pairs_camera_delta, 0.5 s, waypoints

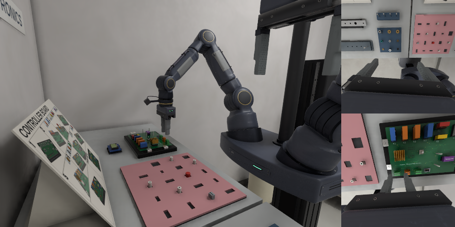R -24 82 854, -1 98 21, -45 -19 87, 31. L 198 -76 301, 0 98 21, -35 -20 91, 110. Base. Camera 347, 1 -98 -21

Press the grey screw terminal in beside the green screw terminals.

R: position x=+72 y=+40 z=-181 rotation rx=+0.1 ry=+0.0 rz=-0.1 | L: position x=+0 y=+0 z=+0 rotation rx=+0.0 ry=+0.0 rz=+0.1 | base forward=+0 left=+0 turn_left=+0.0
